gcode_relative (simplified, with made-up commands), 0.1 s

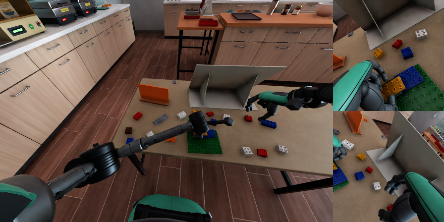R 511 -326 878, 0 1 -100, 89 45 1, 42, tips 15 18 124, 24 75 125, 6 75 125, -10 40 66, -22 39 60. L 469 -113 753, -9 -19 -98, -99 -4 10, 20, tips 17 -22 107, 18 -70 107, 6 -44 66, -10 -42 58, -22 -41 53. Base. Head 7 40. Camera 151 10 1264, 65 9 -75, 12 -99 -2

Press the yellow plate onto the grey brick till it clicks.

T1 G91 G1 X0.0 Y0.0 Z0.0 A0.0 B0.0 C0.0 S41.8
T2 G91 G1 X-0.2 Y0.9 Z0.7 A1.8 B-0.8 C0.0 S12.0
T2 M100 (index) 0.0 1.0 0.1
